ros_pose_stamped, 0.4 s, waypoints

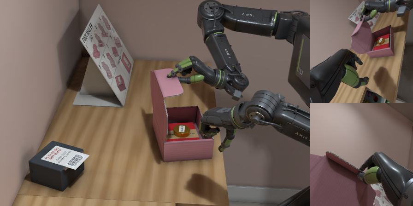R 521 -51 224, 95 2 -31, 31 -1 95, 0, tips 15 43 123, 16 56 126, 6 46 62, -10 43 56, -22 42 51. L 457 242 175, 12 -18 -98, -54 82 -22, 26, tips 15 -18 125, 15 -75 125, 6 -43 74, -10 -40 66, -21 -39 59. Base. Camera 783 1279 872, -14 -87 -48, -99 14 3
right_pose: {position: {x: 0.5212, y: -0.0510, z: 0.2240}, orientation: {x: 0.571, y: 0.573, z: 0.423, w: 0.410}}
right_gripper: {position: 0.0000}
right_thumb: {thumb_x: 0.0153, thumb_y: 0.0428, thumb_z: 0.1235}
right_index: {index_x: 0.0162, index_y: 0.0560, index_z: 0.1260}
right_middle: {middle_x: 0.0061, middle_y: 0.0455, middle_z: 0.0625}
right_ring: {ring_x: -0.0098, ring_y: 0.0430, ring_z: 0.0561}
right_little: {little_x: -0.0218, little_y: 0.0417, little_z: 0.0512}
left_pose: {position: {x: 0.4572, y: 0.2416, z: 0.1755}, orientation: {x: -0.286, y: 0.952, z: -0.104, w: 0.033}}
left_gripper: {position: 0.0262}
left_thumb: {thumb_x: 0.0150, thumb_y: -0.0181, thumb_z: 0.1245}
left_index: {index_x: 0.0152, index_y: -0.0751, index_z: 0.1252}
left_middle: {middle_x: 0.0063, middle_y: -0.0435, middle_z: 0.0738}
left_ring: {ring_x: -0.0098, ring_y: -0.0399, ring_z: 0.0661}
left_little: {little_x: -0.0210, little_y: -0.0387, little_z: 0.0594}
base: {forward: 0.0000, left: 0.0000, turn_left: 0.000}

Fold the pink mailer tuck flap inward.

right_pose: {position: {x: 0.5216, y: -0.0521, z: 0.2068}, orientation: {x: 0.549, y: 0.550, z: 0.450, w: 0.441}}
right_thumb: {thumb_x: 0.0174, thumb_y: 0.0553, thumb_z: 0.1187}
right_index: {index_x: 0.0191, index_y: 0.0370, index_z: 0.1182}
right_middle: {middle_x: 0.0061, middle_y: 0.0455, middle_z: 0.0623}
right_ring: {ring_x: -0.0099, ring_y: 0.0432, ring_z: 0.0560}
right_little: {little_x: -0.0211, little_y: 0.0408, little_z: 0.0518}
left_pose: {position: {x: 0.4575, y: 0.2417, z: 0.1753}, orientation: {x: -0.286, y: 0.952, z: -0.104, w: 0.033}}
left_gripper: {position: 0.0264}
left_thumb: {thumb_x: 0.0146, thumb_y: -0.0177, thumb_z: 0.1245}
left_index: {index_x: 0.0160, index_y: -0.0753, index_z: 0.1250}
left_middle: {middle_x: 0.0063, middle_y: -0.0431, middle_z: 0.0734}
left_ring: {ring_x: -0.0099, ring_y: -0.0399, ring_z: 0.0661}
left_little: {little_x: -0.0207, little_y: -0.0388, little_z: 0.0594}
